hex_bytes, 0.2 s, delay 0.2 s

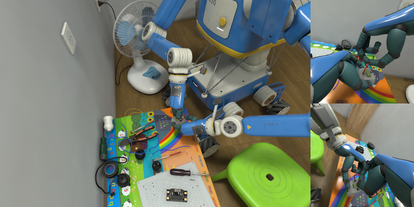R 31 643 457, 9 99 -5, -36 -1 -93, 0, tips 18 40 107, 19 51 109, 6 45 63. L 26 687 457, -39 57 72, 88 0 47, 26, tips 15 -18 124, 15 -73 125, 6 -45 63. Base. Camera 950, -9 77 63, 99 11 0

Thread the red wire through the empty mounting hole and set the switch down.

7F18217D18BB7FE7B3FFF800800800800800800800800800800800800800800800E38800800800800800800800800800800800800
